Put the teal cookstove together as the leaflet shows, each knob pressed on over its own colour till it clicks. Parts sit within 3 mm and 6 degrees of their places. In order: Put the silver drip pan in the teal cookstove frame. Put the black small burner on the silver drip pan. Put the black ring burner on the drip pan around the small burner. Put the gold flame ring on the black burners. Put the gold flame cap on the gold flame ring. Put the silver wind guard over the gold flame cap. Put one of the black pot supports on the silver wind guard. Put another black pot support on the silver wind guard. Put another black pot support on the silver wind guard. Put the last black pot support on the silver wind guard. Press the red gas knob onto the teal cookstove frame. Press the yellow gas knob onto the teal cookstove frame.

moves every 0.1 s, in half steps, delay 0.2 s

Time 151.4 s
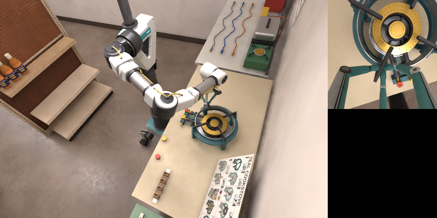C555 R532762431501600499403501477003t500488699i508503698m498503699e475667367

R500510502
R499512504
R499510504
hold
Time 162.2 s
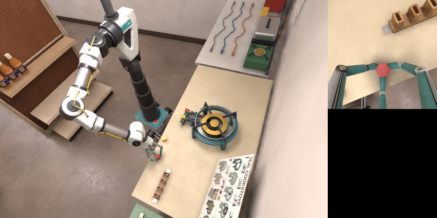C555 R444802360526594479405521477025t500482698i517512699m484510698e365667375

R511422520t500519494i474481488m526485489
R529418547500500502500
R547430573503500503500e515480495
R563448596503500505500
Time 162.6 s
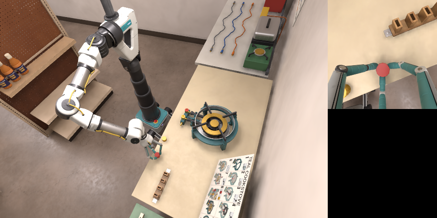C555 R446792362527594479405522477025t500481699i517511699m484509698e360664376

R573462606503500505500
R575470612503500505500
R573474615
R573476615503500503500e595510495
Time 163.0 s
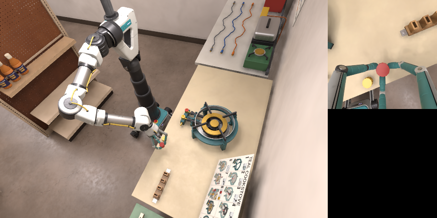C555 R457785378524595481405520478025t500481699i517511699m484509698e370663374

R575476612503500503500e600508498
R575474612503500505500e605510503
R575474612503500505500e609510508
R573476613503500505500e610512514
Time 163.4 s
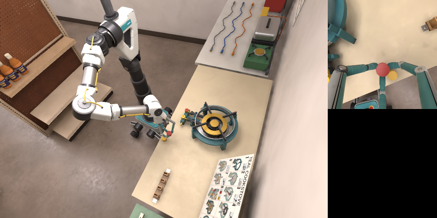C555 R470782396522596482404518478025t500481699i517511699m484509698e387665373

R573476613503500503500e611510520
R573476613503500503500e611510526
R573474613503500503500
R573476613503500503500
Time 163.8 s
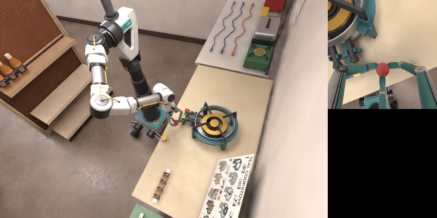C555 R482778414519597484404516478025t500481699i517511699m484509698e407667376

R572478611503500503500
R566486602503500503500
R557496588
R536510559502500502500e552514531
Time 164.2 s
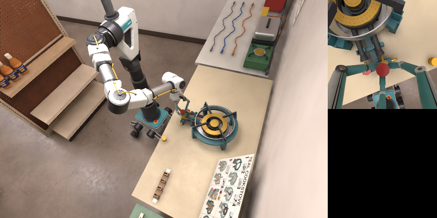C555 R494775431517597486403514479025t500481699i517511699m484509698e425670383

R517520531
R505518511i474481488
hold
R498504502
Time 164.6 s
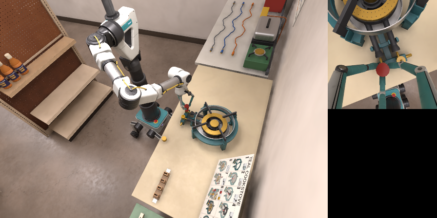C555 R499777439516598487403513479025t500481699i517511699m484509698e432672387

hold
hold
hold
R498498502496500499500
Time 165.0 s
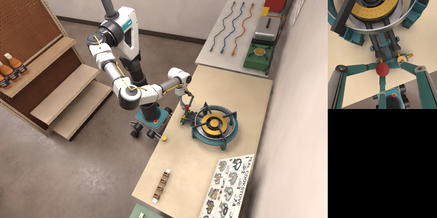C555 R499778439517598487403514479025t500481699i517511699m484509698e432672387

R499500504493500497500
R497502507490500494500
R495502507488500494500
R495504507488500492500
R497504507486500493500
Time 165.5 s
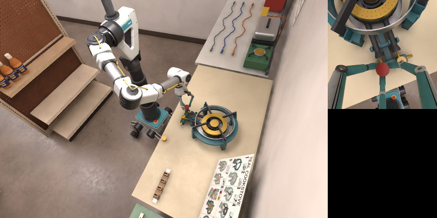C555 R499778439519597483404515478025t500481699i517511699m484509698e434673388

R497504507488500494500
R497506507491500496500
R498508502493500497500
R498512502
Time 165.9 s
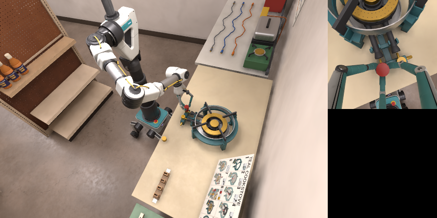C555 R499779439522595476404516477025t500481699i517511699m484509698e436673390

R498514502
R498516502t500519494i473481487m526484488
R498514502t500521493i471481485m527483487
Rt500525491i466479483m529481486
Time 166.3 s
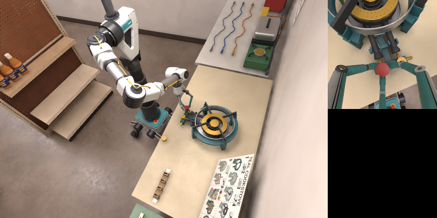C555 R499781439523594475404517477025t500481699i518510699m485509698e437675391

Rt500529490i462479481m531480485
Rt500530489i461479481m532479484
hold
hold
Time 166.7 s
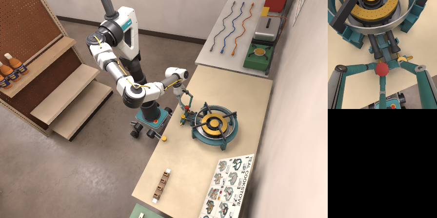C555 R498781439523594475404517477025t500480699i518509698m486509697e437675391

R498502502
R498494502
R498490500504500499500
R498488500508500500500
R496492501510500500500t500526491i466479484m529480486
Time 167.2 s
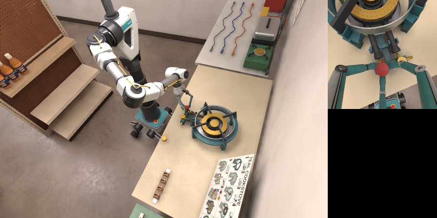C555 R498781439523594475404517477025t500480699i517510698m486509697e437675391

R496496501508500500500t500520494i473483488m522484490
R498504500m523484490
R498510502
R499514504t500521493i474483488
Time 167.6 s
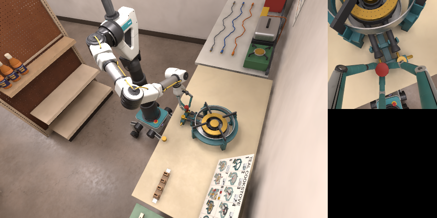C555 R498780439523595479404518478025t500480699i517510698m484508698e434674389

R499516504
R498514502t500523492i473482487m526485488
Rt500521493i475482488m525486489
hold
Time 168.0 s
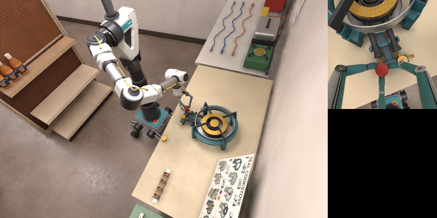C555 R498783439523595480404518478025t500480699i517510698m484508698e434676389

Ri475482489
hold
hold
R500502502502500500500t500526491i469479485m530482486
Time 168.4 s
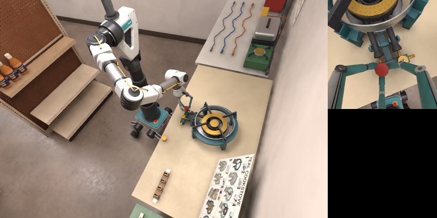C555 R498783439523595480404518478025t500480699i517510698m484508698e434676389

R500506500504500499500t500529489i466477482m533480483
R500510500506500501500t500531488i464476481m535479482
R500512500506500501500
R500516498506500501500t500530489m534480483
R500518498506500501500
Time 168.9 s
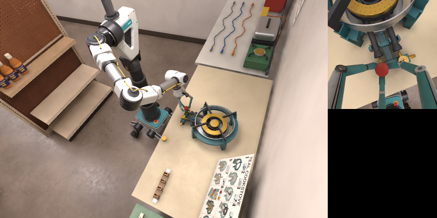C555 R498784439523596482404519478024t500480699i517510698m485508697e432676388

R500522498506500501500
R500522498506500501500t500532488i463479482m534481484
R500522498
hold
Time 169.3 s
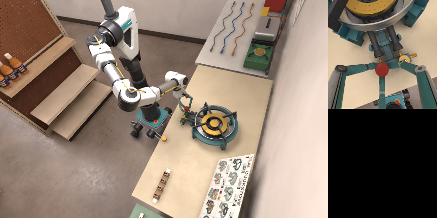C555 R498785439523596486404520479024t500480699i517509698m486507696e430677387

R500516500
R500510500
R500504500e497494497
R500496500
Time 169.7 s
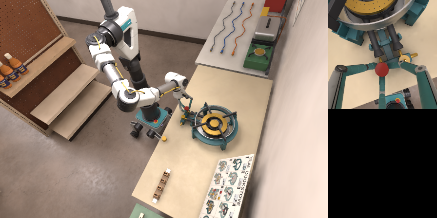C555 R498785439523596487404520479024t500480699i517509698m486507696e430677387

R500492500
R500488500
R498488500
hold
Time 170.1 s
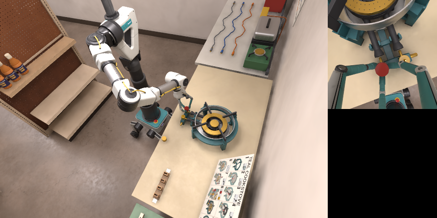C555 R498784439523597487404520479024t500481699i517510698m486508697e430676387

hold
R498494500
R498496502t500524491i472482487m526485488
R500498502500500500500t500508498i490494497m509495497
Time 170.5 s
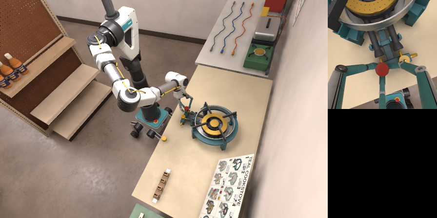C555 R498784439523597488404520479024t500480699i517511698m486508697e430676387

Rt500499500i500501500m500501500
Rt500499500i501501500m499501500
Rt500499500i501501500m499501500
Rt500498500i501501500m499501500
Rt500495500i505502500m495503501
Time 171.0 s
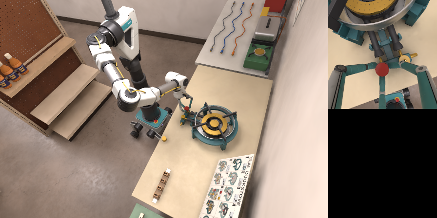C555 R498784439523597488404520479029t500478699i519512699m483509697e430676387

Rt500493500i506503500m492505501
Rm493504501
Rm496503501
R499496504i501500500m498501501
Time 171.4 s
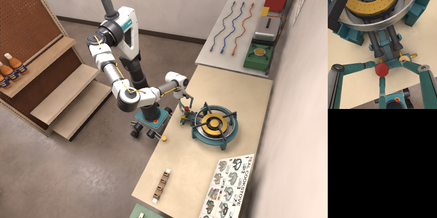C555 R498784439523597488404520479044t500471699i524515699m476514698e430676387

R499486504
R497470503t500498500i502501500m498501500
R492444494
R481428482498500500500m499501500
R457446456498500498500
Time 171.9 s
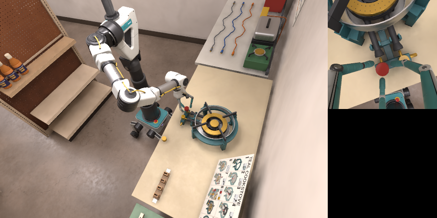C555 R498782439523597488404520479048t500469699i526515699m474515699e429674386

R434476433496500499500e414470454
R415508415496500499500e390482451
R411520405496500499500e381486455
R411526405497500497500e377486462
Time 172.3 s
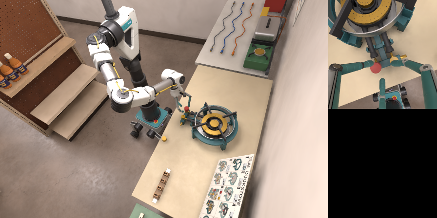C555 R491774431523596486404520479050t500468699i527516699m473516699e417668379

R409528406495500497500
R409530406
R409530406496500499500
R409530406496500499500
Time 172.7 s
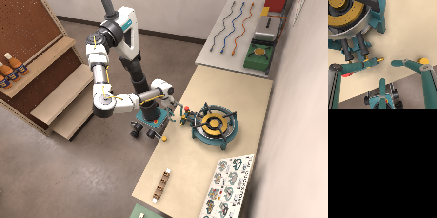C555 R476779415525595484405522478050t500468699i527516699m473516699e397666374

R413530407
R422538417496500499500e400492500
R435546433e431498503
R458548458498500498500e464506504
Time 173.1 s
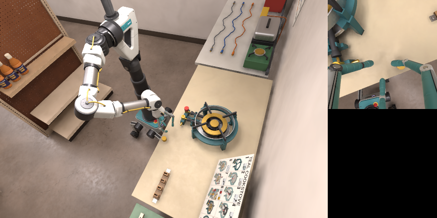C555 R461784399526595483405522478050t500468699i527516699m473516699e378665373

R480540482e488510503
R493526497
hold
hold
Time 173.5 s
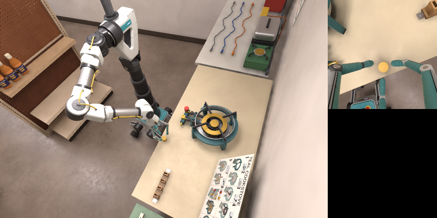C555 R454792392526595482405522477050t500468699i527516699m473516699e374667374

hold
hold
R500506502500498500500
R500518500498496500500
R502534500
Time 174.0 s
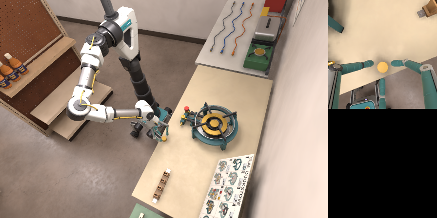C555 R454793392527595482405522477050t500468699i527516699m473516699e374667374

R502544502
R504544501500498500500
R502536502t500502500i499499500m502499500
R500522500t500504500i497498500m504498500
